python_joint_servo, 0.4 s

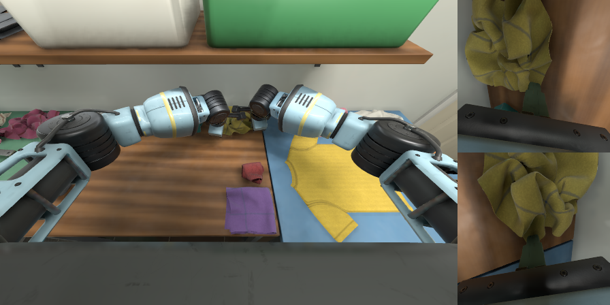R joints 103 18 -85 68 55 -69 -42, 687 -109 796, 43 0 -90, 90 14 42, 0. L joints 106 11 -93 71 56 -70 -33, 656 41 797, 43 1 -90, -89 17 -42, 0. Torso joints 380. Base. Head 0 54. Camera 196 0 1272, 58 0 -81, 0 -100 0
right.servo_j([1.797, 0.312, -1.490, 1.195, 0.963, -1.204, -0.741])
right.gripper.move(0.000)
left.servo_j([1.857, 0.199, -1.617, 1.236, 0.985, -1.221, -0.581])
left.gripper.move(0.000)
torso.move(0.380)
base.move(0.000, 0.000, 0.000)
head.move(0.002, 0.949)

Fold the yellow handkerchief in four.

right.servo_j([1.792, 0.332, -1.492, 1.248, 0.951, -1.220, -0.710])
left.servo_j([1.854, 0.218, -1.619, 1.276, 0.977, -1.232, -0.561])
head.move(0.001, 0.948)
